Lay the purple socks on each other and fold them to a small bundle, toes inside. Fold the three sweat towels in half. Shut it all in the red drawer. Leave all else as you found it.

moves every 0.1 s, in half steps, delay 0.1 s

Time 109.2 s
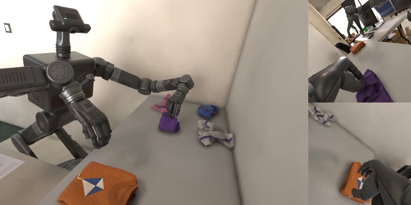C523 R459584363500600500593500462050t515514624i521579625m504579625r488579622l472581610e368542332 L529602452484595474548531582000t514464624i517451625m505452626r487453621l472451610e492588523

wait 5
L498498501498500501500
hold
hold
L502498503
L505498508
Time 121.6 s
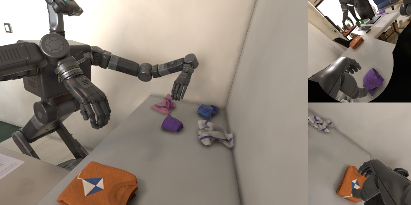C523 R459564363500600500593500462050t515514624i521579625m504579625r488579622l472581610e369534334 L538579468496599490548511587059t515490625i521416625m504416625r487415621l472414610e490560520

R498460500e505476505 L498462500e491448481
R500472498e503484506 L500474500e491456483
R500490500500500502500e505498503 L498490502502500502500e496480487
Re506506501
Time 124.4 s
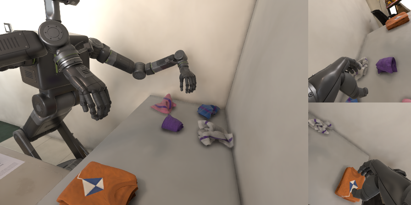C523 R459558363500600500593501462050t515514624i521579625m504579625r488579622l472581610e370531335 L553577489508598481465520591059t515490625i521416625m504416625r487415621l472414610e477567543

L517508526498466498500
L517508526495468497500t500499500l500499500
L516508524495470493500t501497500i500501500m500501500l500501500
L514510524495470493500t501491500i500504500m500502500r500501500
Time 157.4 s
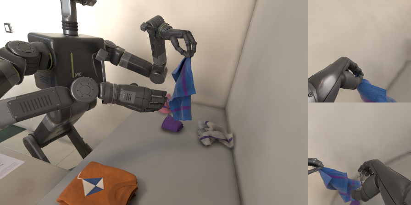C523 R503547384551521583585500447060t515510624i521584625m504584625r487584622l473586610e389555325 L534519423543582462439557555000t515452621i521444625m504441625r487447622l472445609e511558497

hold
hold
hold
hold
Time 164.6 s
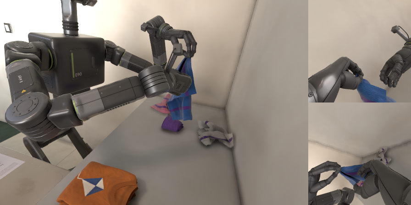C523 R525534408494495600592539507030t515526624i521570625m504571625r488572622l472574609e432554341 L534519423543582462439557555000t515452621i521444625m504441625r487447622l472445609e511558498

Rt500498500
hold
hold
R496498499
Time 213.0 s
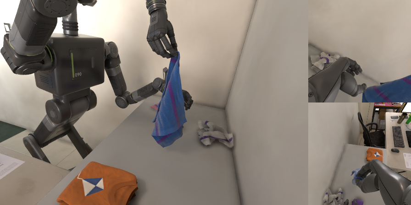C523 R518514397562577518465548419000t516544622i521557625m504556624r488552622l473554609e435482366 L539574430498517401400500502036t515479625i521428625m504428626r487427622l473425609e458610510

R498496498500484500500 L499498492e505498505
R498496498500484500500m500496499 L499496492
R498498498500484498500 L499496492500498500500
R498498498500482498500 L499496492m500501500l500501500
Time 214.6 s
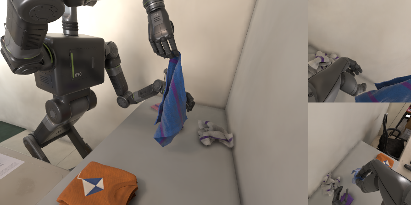C523 R518514397547577543503548412000t516544622i521557625m504555624r488552622l472553609e432486356 L541573425500514401400500500033t515477625i521429625m504429626r487429622l473427609e461609509

R498498500500488500500 L499496494
R498498500500490500500 L499498496498500500500t500499500m500501500
R498496500500492500500 L499498496
R498496498500492500500
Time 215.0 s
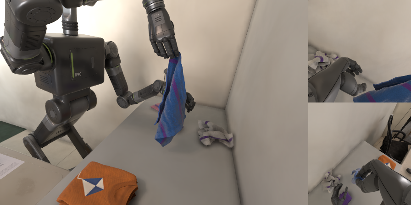C523 R518514397544577547510548413000t516544622i521557625m504555624r488552622l472553609e432487355 L541573423500514401400500500033t515477625i521429625m504429626r487429622l473427609e461609508

L498496498
hold
hold
L498498500
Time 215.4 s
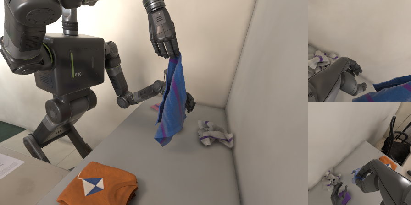C523 R518514397543577548512548413000t516544622i521557625m504555624r488552622l472553609e432488355 L541573423500514401400500500032t515477625i521429625m504430626r487429622l473427609e461609508

hold
hold
hold
hold
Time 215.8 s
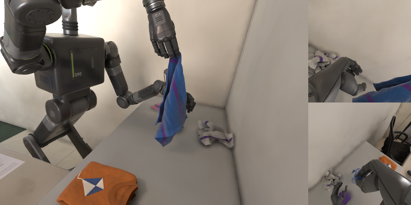C523 R518514397543577548512548413000t516544622i521557625m504555624r488552622l472553609e432488355 L541573423500513401400500500032t515477625i521429625m504430626r487429622l473427609e461609508

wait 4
L495496495500498500500
L494496489i500501500r500501500e502500498
L491494483498498498500e504498501
L491494483498498498500l500501500e504498501
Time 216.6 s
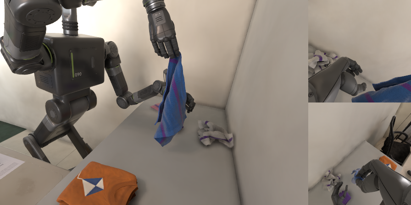C523 R518514397543577548512548413000t516544622i521557625m504555624r488552622l472553609e432488355 L540573421501513401400500499032t515477625i521430625m504430626r487430622l473427609e461609508

L491494481e501500494
L490494479498498500500t500499500m500501500e500500490
L490494477498496500500e500500488
L490494477t500498500r500501500e498502486
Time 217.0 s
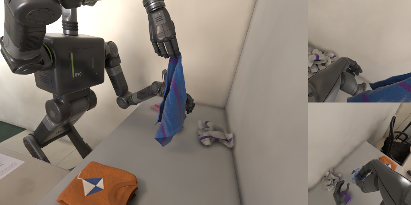C523 R518514397543577548512548413000t516544622i521557625m504555624r488552622l472553609e432488355 L539572417503512401400500497031t515476625i521430625m504430626r487430622l473428609e461609506

L490494475498496498500t500499500i500501500e499502482
L492494475l500501500e497502482
L492496475498496500500e497500482
L494496475498496500500i500501500m500501500e497500480
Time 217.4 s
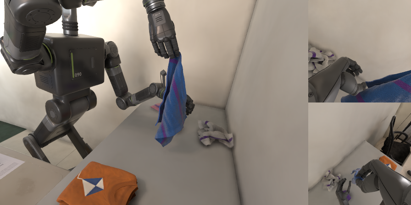C523 R518513397543577548512548413000t516544622i521557625m504555624r488552622l472553609e432488355 L538571412505511401400500495029t516475625i521431625m504431626r487431622l473428609e461609503

L494498475496496501500e497500480
L494498475e499500480
L494496475e501500484
L494496475e506498487
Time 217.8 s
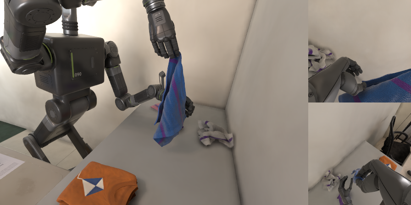C523 R518514397543577548512548413000t516544622i521557625m504555624r488552622l472553609e432488355 L537571407507509401400500493028t516475625i521432625m504432626r487431622l473429609e461609499

L496498476e509496490
L498500478e509496492
L499500480e511496492
L501498480e511496494
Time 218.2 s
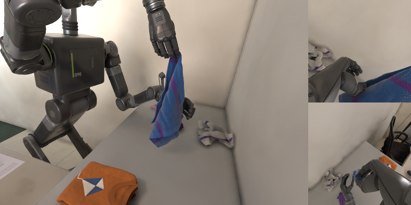C523 R518514397543577548512548413000t516544622i521557625m504555624r488552622l472553609e432488355 L537571402507509401400500493028t516475625i521432625m504432626r487431622l473429609e462609497

L501500482e512494496
L501500484e512494496
L500500486e512496498
L500500486e512496498
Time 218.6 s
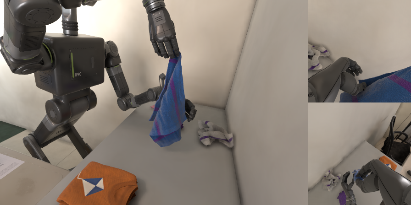C523 R518514397543577548512548413000t516544622i521557625m504555624r488552622l472553609e432488355 L537572398507509401400500493028t516475625i521432625m504432626r487431622l473429609e465607496

L500500488e512494500
L500500490e512494502
Le508496501
L500498498
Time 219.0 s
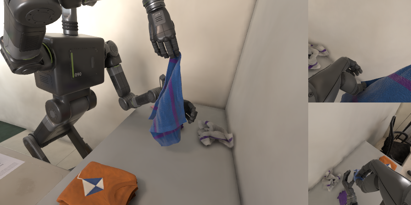C523 R518514397543577548512548413000t516544622i521557625m504555624r488552622l472553609e432488355 L538572396507509401400500493028t516475625i521432625m504432626r487431622l473429609e467607496

hold
hold
hold
hold
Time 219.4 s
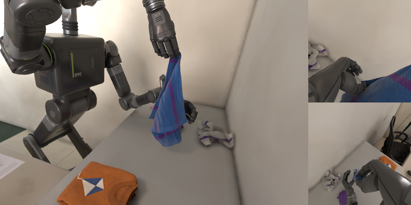C523 R518514397543577548512548413000t516544622i521557625m504555624r488552622l472553609e432488355 L538572396507509401400500493028t516475625i521432625m504432626r487431622l473429609e467607496

hold
L498496502
hold
hold
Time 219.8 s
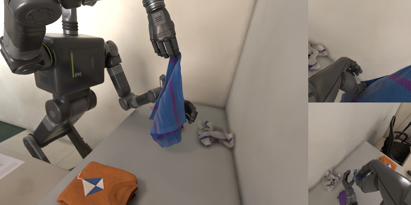C523 R518514397543577548512548413000t516544622i521557625m504555624r488552622l472553609e432488355 L538572396507509401400500493028t516475625i521432625m504432626r487431622l473429609e467606496

L498498502
hold
hold
hold
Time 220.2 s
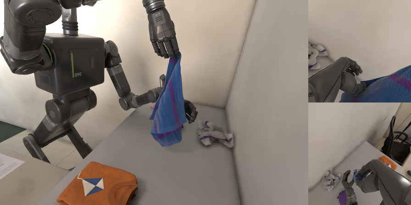C523 R518514397543577548512548413000t516544622i521557625m504555624r488552622l472553609e432488355 L538572396507509401400500493028t516475625i521432625m504432626r487431622l473429609e467607496

hold
hold
hold
hold
hold
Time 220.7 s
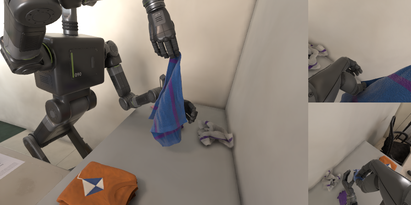C523 R518514397543577548512548413000t516544622i521557625m504555624r488552622l472553609e432488355 L538572396507509401400500493028t516475625i521432625m504432626r487431622l473429609e467607496

hold
hold
hold
hold
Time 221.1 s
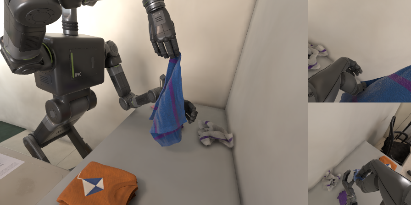C523 R518514397543577548512548413000t516544622i521557625m504555624r488552622l472553609e432488355 L538572396507509401400500493028t516475625i521432625m504432626r487431622l473429609e467607496

hold
hold
hold
L500498500500504498500e517494515
L500498500500508498500e534486531
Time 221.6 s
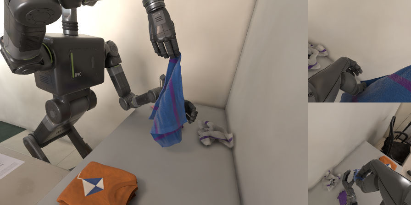C523 R518514397543577548512548413000t516544622i521557625m504555624r488552622l472553609e432488355 L538572396506509401400500494028t516475625i521432625m504432626r487431622l473429609e468606497

R498498502 L502498500500514500500
L502496502500516500500
L502498502500518500500
L500498500500520500500
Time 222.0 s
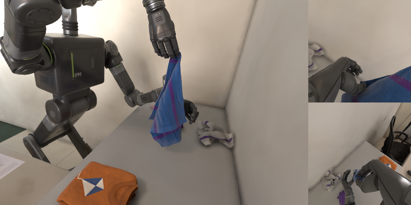C523 R518514397543577548512548413000t516544622i521557625m504555624r488552622l472553609e432488355 L538572396496509400400500504028t516475625i521432625m504432626r487431622l473429609e477602505

L502498500500522500500
L502498500500524500500i500499500
L502496500500524500500
L502496500500524500500
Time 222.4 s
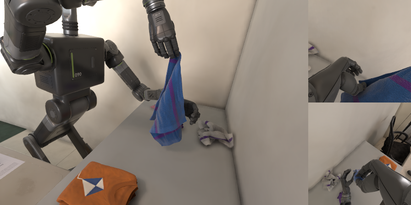C523 R518514397543577548512548413000t516544622i521557625m504555624r488552622l472553609e432488355 L538572396480508402402500520029t516475625i521431625m504432626r487431622l473429609e488592514

L502498498500524500500
L500498498500524500500
L499496492500520500500
L504496497502514500500e569362513
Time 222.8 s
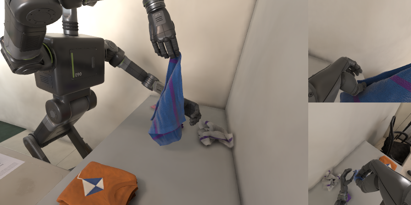C523 R518514397543577548512548413000t516544622i521557625m504555624r488552622l472553609e432488355 L538572395465508407406501535029t516475625i521431625m504432626r487431622l473429609e503571521

L505500503502510500500e553376501
L499502506502510500500
L500500502500512500500m500499500
L500500498500516500500
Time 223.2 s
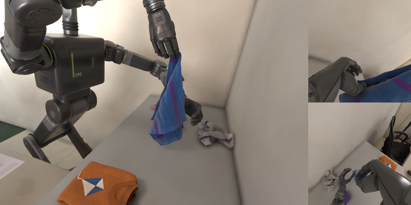C523 R518514397543577548512548413000t516544622i521557625m504555624r488552622l472553609e432488355 L539572396459508409409501541029t516475625i521431625m504432626r487431622l473429609e511551520

L499498496502518500500
L499500496502518500500
L500498498502518500500
L500500498500516500500
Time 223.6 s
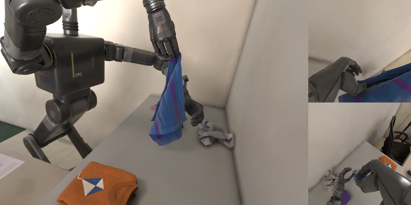C523 R518514397543577548512548413000t516544622i521557625m504555624r488552622l472553609e432488355 L539572396448508415415501552029t516475625i521431625m504431626r487431622l473429609e514540514

L498498498500512500500
hold
hold
hold
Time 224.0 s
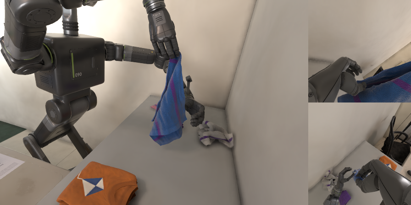C523 R518514397543577548512548413000t516544622i521557625m504555624r488552622l472553609e432488355 L539572395444508418418501557029t516475625i521431625m504431626r487431622l473429609e515537511

hold
hold
hold
hold
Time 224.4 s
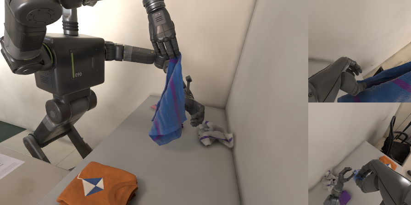C523 R518514397543577548512548413000t516544622i521557625m504555624r488552622l472553609e432488355 L539572395444508418418501557029t516475625i521431625m504431626r487431622l473429609e515537511

hold
hold
hold
hold
hold
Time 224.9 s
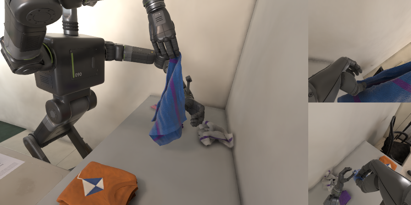C523 R518514397543577548512548413000t516544622i521557625m504555624r488552622l472553609e432488355 L539572395444508418417501556029t516475625i521431625m504431626r487431622l473429609e515537511

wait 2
L495498497i500501500m500501500
L495498495t499499500i500502500m500502500r500501500l500501500
L492498491t500494499r500506500l500506500
L492498489t500497500i500502500m500502500r500502500l500503500
L492500487t500494499i500502500r500506500l500506500
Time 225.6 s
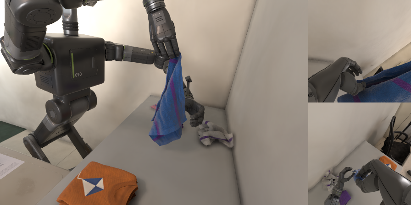C523 R518514397543577548512548413000t516544622i521557625m504555624r488552622l472553609e432488355 L539572394444508418417501556024t515472624i521433625m504433626r487435622l473433609e515538510

L492500487t499500500m500502500r500499500l500499500
L492498489t500501500l500499500
L492498491r500498500
Lt500501500
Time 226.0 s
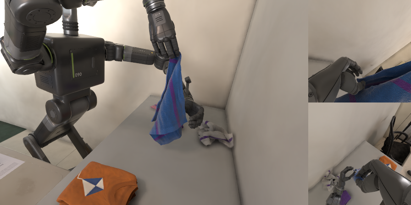C523 R518514397543577548512548413000t516544622i521557625m504555624r488552622l472553609e432488355 L537573392444508418418501557022t515472624i521434625m505435626r487434622l473432609e515539509

hold
hold
Lt500498500i500501500m500501500r500505500l500505500
Lt501491498i500505499m500503499r500506500l500506500
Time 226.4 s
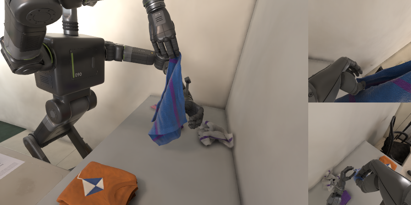C523 R518514397543577548512548413000t516544622i521557625m504555624r488552622l472553609e432488355 L537573392444508418417501557022t515472624i521435625m505435626r487435622l473433609e515539509

Lt500496500i500504500m499504500r500504500l500503500
Lt500495499i500503499m500502499r500503500l500503500
Lt499503501i500500501m500501500r500499500l500499500
Lt500497499i500502499m500501499r500503500l500503500
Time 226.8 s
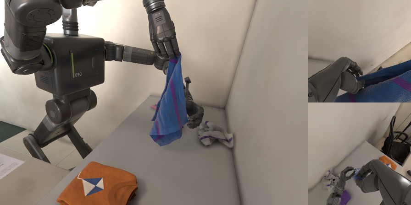C523 R518514397543577548512548413000t516544622i521557625m504555624r488552622l472553609e432488355 L537573392444508418417501556013t515466624i521439625m504438625r487440622l473438609e515539509

Lt501489497i500506499m500504499r500503500l500503500
Lt502480493i500511496m500506498r500504500l500504500
hold
Lt501487495i499508498m500504499r500502500l500502500
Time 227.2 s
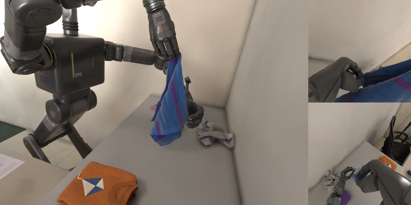C523 R518514397543577548512548413000t516544622i521557625m504555624r488552622l472553609e432488355 L537573392444508418417501556000t516458621i521443624m504442624r487443622l473441609e515539509

Lr500502500l500502500
Li499509497m500503499
Lt502487494i500510496m500503499r500502500l500502500
Lt502486494m500504499r500502500l500502500
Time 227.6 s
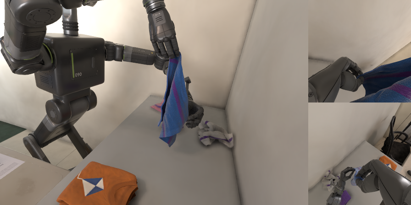C523 R518514397543577548512548413000t516544622i521557625m504555624r488552622l472553609e432488355 L537573392444508418417501556000t516457622i521443624m504444623r487445622l472443609e515539509

hold
hold
Li499511496r500501500l500501500
hold
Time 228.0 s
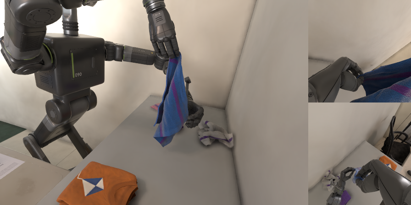C523 R518514397543577548512548413000t516544622i521557625m504555624r488552622l472553609e432488355 L537573392444508418417501556000t516457622i521443624m504446623r487447622l472445609e515539509

hold
Lt501486494
hold
hold
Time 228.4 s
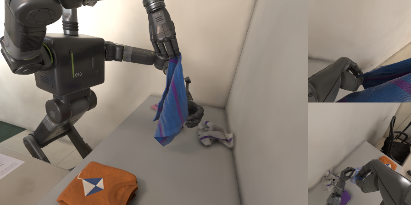C523 R518514397543577548512548413000t516544622i521557625m504555624r488552622l472553609e432488355 L537573392444508418417501556000t516457622i521443625m504446623r487447622l472445609e515539509

hold
hold
hold
hold
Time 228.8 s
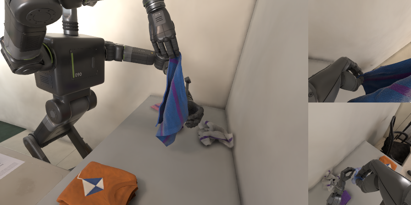C523 R518514397543577548512548413000t516544622i521557625m504555624r488552622l472553609e432488355 L537573392444508418417501556000t516457622i521442625m504446623r487447622l472445609e515539509

hold
hold
hold
hold
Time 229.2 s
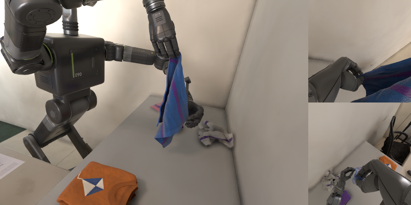C523 R518514397543577548512548413000t516544622i521557625m504555624r488552622l472553609e432488355 L537573392444508418417501556000t516457622i521442625m504446623r487447622l472445609e515539509

hold
hold
hold
hold
